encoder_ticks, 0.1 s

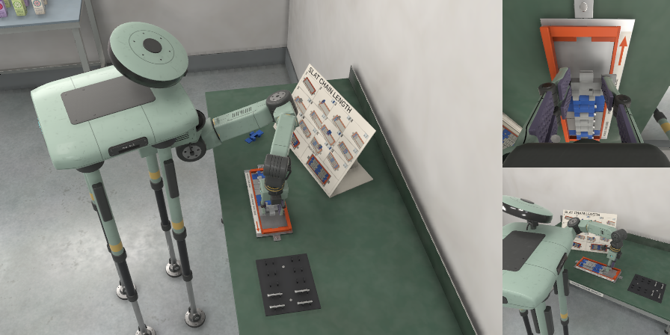R joints 12 109 73 110 63 107 160, 374 -373 943, 4 14 -99, -96 30 0, 42. Torso joints 573. Base. Camera -173 -1364 2349, 29 62 -73, 90 -43 -1
2187,3288,2880,3296,2769,3260,3868,42,573,0,0,2048

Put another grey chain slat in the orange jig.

2186,3272,2897,3311,2788,3244,3866,34,573,0,0,2048
